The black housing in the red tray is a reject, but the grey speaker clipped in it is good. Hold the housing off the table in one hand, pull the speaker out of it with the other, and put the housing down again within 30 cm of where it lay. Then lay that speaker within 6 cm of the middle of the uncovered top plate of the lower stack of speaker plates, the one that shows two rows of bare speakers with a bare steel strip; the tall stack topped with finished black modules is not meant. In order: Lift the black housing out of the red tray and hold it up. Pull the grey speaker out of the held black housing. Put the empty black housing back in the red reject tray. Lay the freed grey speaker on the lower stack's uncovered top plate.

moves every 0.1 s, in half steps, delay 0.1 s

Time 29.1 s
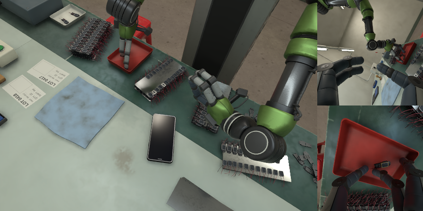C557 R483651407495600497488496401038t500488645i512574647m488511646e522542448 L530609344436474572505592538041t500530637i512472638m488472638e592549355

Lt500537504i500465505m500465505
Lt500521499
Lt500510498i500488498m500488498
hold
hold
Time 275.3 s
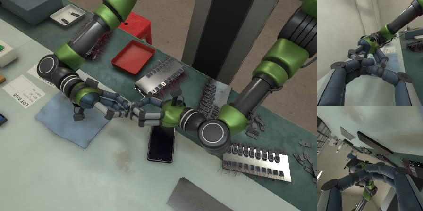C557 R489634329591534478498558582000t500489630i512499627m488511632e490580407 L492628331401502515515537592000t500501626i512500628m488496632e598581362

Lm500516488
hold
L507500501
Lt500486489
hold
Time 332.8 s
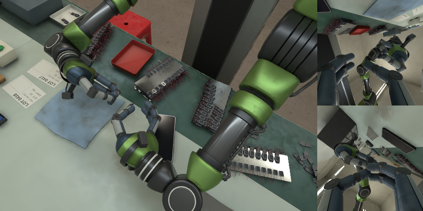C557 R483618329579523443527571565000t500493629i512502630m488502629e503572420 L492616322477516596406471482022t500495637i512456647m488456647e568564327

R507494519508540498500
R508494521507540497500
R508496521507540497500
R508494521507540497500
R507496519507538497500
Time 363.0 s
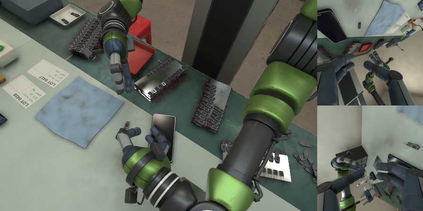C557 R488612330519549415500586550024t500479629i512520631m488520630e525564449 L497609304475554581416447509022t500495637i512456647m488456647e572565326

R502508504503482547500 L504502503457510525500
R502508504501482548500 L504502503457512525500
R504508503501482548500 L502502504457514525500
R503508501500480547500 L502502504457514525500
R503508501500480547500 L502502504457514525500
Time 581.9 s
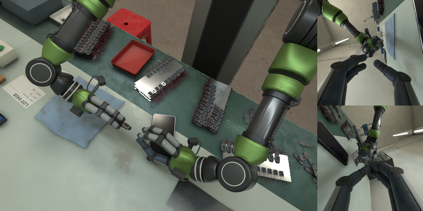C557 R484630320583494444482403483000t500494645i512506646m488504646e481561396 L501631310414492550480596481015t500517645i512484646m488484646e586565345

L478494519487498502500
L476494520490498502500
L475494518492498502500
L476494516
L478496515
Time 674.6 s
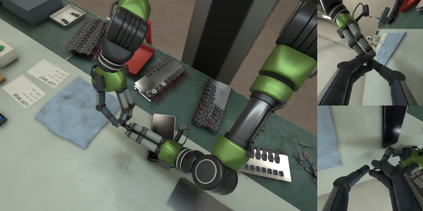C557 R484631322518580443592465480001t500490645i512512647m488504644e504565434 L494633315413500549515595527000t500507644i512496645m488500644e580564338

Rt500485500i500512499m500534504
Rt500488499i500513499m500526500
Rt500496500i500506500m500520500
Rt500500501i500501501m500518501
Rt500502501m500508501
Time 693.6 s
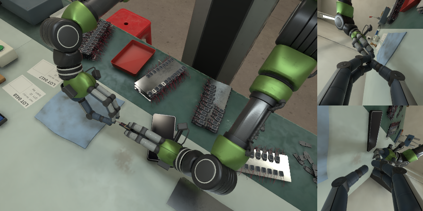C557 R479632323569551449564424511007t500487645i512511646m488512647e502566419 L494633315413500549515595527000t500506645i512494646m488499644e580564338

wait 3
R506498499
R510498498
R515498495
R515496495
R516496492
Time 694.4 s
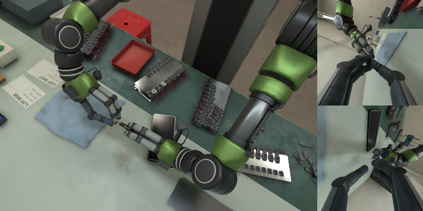C557 R480632323569551449564424511007t500487645i512511646m488512647e503566420 L494633315413500549515595527000t500506645i512494646m488499644e580564338

R516496492
R516498492
R515498495
hold
hold
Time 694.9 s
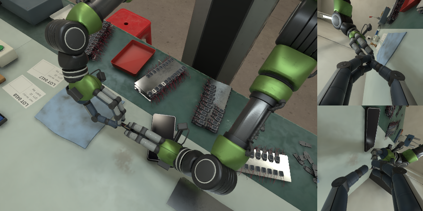C557 R483632321569551449564424511007t500487645i512511646m488512647e503566420 L494633315413500549515595527000t500506645i512494646m488499644e580564338

hold
R503498501
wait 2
Rt500502499i500499499m500498499
Rt500508497i500494498m500493498
R502500499501502502500t500503499i500498499m500497499
Rt500509496i500493497m500493497
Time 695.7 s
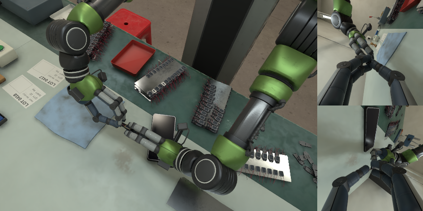C557 R483631321569551449564424510000t500491644i512509645m488508645e503566420 L494633315413500549515595527000t500506645i512495646m488499644e580564338

Rt500514493i500488495m500489495
R501500502501500502500
Rt500509496i500491497m500493498
R501500502501500502500t500491504i500505503m500509504
R502498499t500492504m500509504 Lt500491496i500509496m500505498
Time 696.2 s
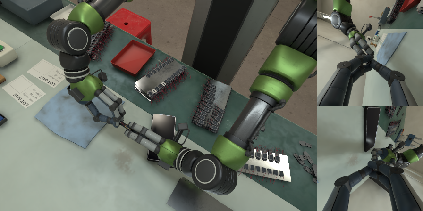C557 R483632321568552449565424509000t500495642i512504644m488502643e503566420 L494633315413500549515595527000t500506645i512495646m488499644e580564338

R504498498501502502500 Lt500490495i500510495m500506497
Rt500498501i500507502m500508503 Lt500488494i500511495m500507497
Ri500507503m500508504
Ri500508503m500509504 Lt500489495
Ri500508503m500510504
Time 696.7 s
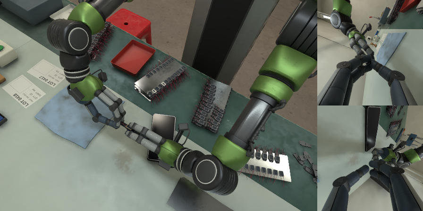C557 R483632321567553449566425509000t500489645i512506645m488505645e503566420 L494633315413500549515595528000t500506644i512494645m488500644e580564338

Ri500509503m500511504
Ri500509503m500511504
Ri500510503m500512504
Rm500512504
Ri500510504m500513504
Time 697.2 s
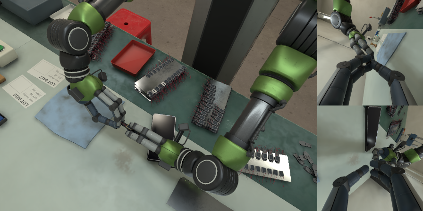C557 R483632321567553449566425508002t500489645i512508646m488507646e503566420 L494633315413500549515595528000t500506644i512494645m488500644e580564338

hold
R506498499500500500500i500510504m500513504
Rm500513504
Ri500510503m500513504
R507498501m500513504
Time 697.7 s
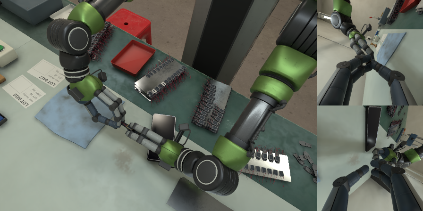C557 R483632321567553449566425508003t500489645i512509646m488509646e503566420 L494633315413499549515595528000t500506644i512494645m488500644e580564338

R504498503
R500500504i500510503m500513504
R494500507m500513504
R494500507
R495498504i500507502
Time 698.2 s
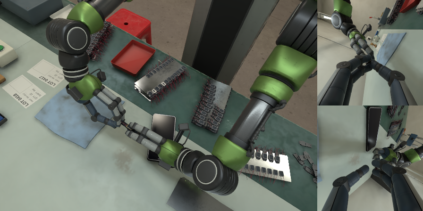C557 R482632322567553449566425508007t500489645i512514648m488513648e503566420 L494633315413500549515595528000t500506644i512494646m488500644e580563338

R499498503i500505501
Ri500502500m500506501
Ri500494498m500493498 Lt500493497i500509496m500503498
Ri500493498m500490497 Lt500496498i500507497m500501499
Ri500494498m500491497
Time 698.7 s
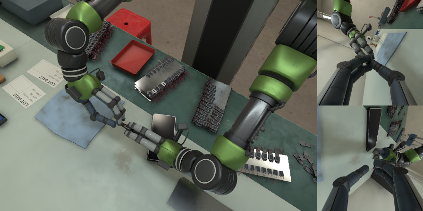C557 R481632322567553449566425508008t500489645i512514648m488515648e503566420 L494633315413500549515595527000t500506645i512494646m488499644e580563338

hold
Lt500495498
hold
Ri500499500m500499500
hold
hold
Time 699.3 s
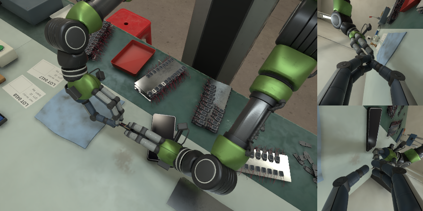C557 R481632322567553449566425508005t500489645i512511647m488510646e503566420 L494633315413500549515595527000t500506645i512494646m488499644e580564338

R497500504497498499500
R494500507
R491500509495496498500
R489500510494496496500
R486500509494496496500
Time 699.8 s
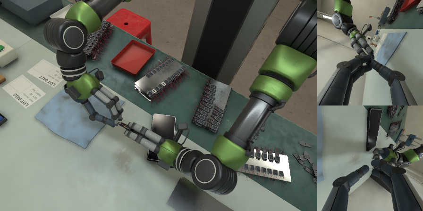C557 R480632322568552449565425511004t500489645i512510647m488510646e503566420 L494633315413500549515595527000t500506645i512494646m488499644e580564338

R486502509494496496500
R488500508494498496500
R490500507494498496500
R494500505
R495500504
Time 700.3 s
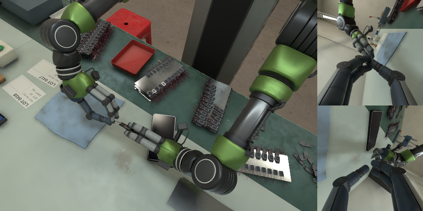C557 R478632324571548448562423515004t500489645i512510647m488510646e502566419 L494633315413500549515595527000t500506645i512494646m488499644e580564338

hold
hold
hold
Ri500499500
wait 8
R506498499
R512496497
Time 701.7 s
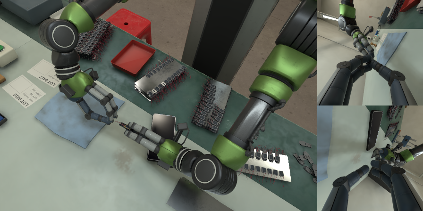C557 R477632324571547448562423516004t500489645i512510647m488510646e502566419 L494633315413500549515595527000t500506645i512494646m488499644e580564338

R515496495
R517496494
R516496492
R516496492
R516496492
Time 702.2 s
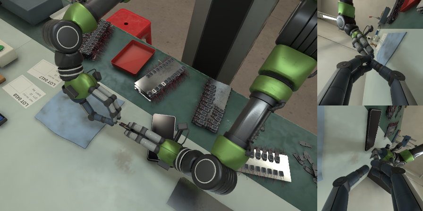C557 R480632322571547448562423516004t500489645i512510647m488510646e502566419 L494633315413500549515595527000t500506645i512494646m488499644e580564338

R519496493
R517496494
R515496495
R512498497
hold
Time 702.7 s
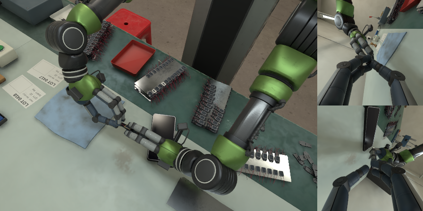C557 R483631321571547448562423516004t500489645i512510647m488510646e503566420 L494633315413500549515595527000t500506645i512494646m488499644e580564338

hold
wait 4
R501498502501500502500
hold
hold
R503498501499502503500
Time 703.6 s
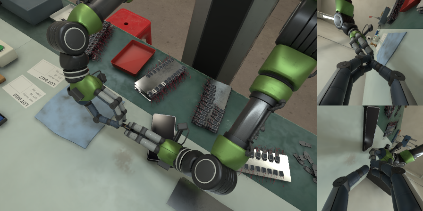C557 R484631321571548448563424515004t500489645i512510647m488510646e503566420 L494633315413500549515595527000t500506645i512494646m488499644e580564338

hold
hold
R501498502501500502500
R501500502501500502500
hold
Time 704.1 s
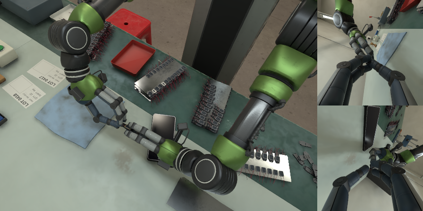C557 R484631321570548448564424515004t500489645i512510647m488510646e503566421 L494633315413500549515595527000t500506645i512494646m488499644e580564338

R501500502501502502500
hold
R501498502502502504500
hold
hold
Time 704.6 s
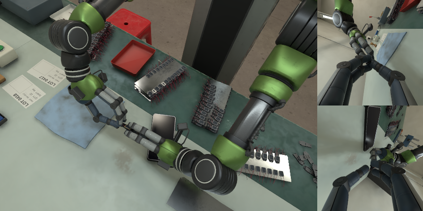C557 R484631321569550447565425514004t500489645i512510647m488510646e504566422 L494633315413500549515595527000t500506645i512494646m488499644e580564338

hold
R502498499501500502500
hold
hold
R501498502501502502500
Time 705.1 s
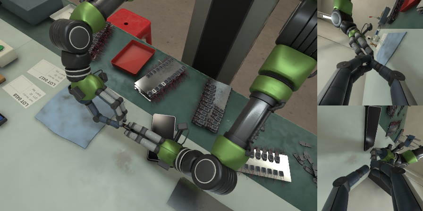C557 R484631321568551448566426513004t500489645i512510647m488510646e504566422 L494633315413500549515595527000t500506645i512494646m488499644e580564338

hold
R501498502499502503500
hold
R501500502501500502500
R501500502501500502500
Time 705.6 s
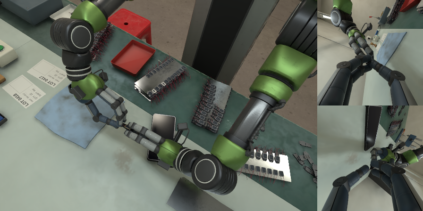C557 R484631321567552447567427513004t500489645i512510647m488510646e504566422 L494633315413500549515595527000t500506645i512494646m488499644e580564338

hold
R501498502501502502500
R503498501502502504500
hold
hold
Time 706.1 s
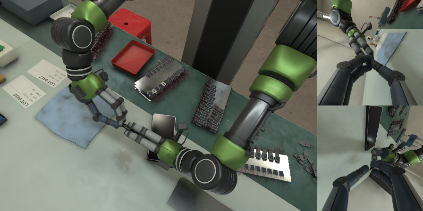C557 R484631321566554447568428511004t500489645i512510647m488510646e504566423 L494633315413500549515595527000t500506645i512494646m488499644e580564338

hold
R501500502501500502500
hold
R501498502501502502500
hold
R501498502499502503500
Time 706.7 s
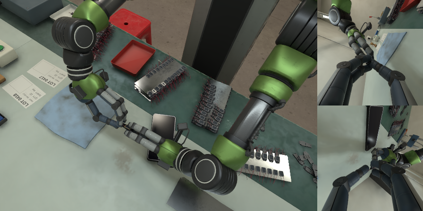C557 R484631321565554447569428511004t500489645i512510647m488510646e505566423 L494633315413500549515595527000t500506645i512494646m488499644e580564338

hold
hold
R501500502501500502500
hold
R503498501502502504500
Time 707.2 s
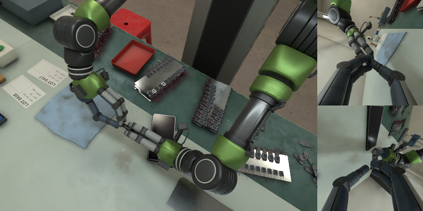C557 R484631321564555446570429510004t500489645i512510647m488510646e505566423 L494633315413500549515595527000t500506645i512494646m488499644e580564338

hold
hold
hold
R501498502501500502500
hold
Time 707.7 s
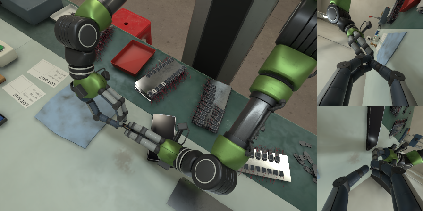C557 R484631321563557446571430509004t500489645i512510647m488510646e505566424 L494633315413500549515595527000t500506645i512494646m488499644e580564338

hold
hold
R501500502501502502500
hold
hold
R503498501499500503500
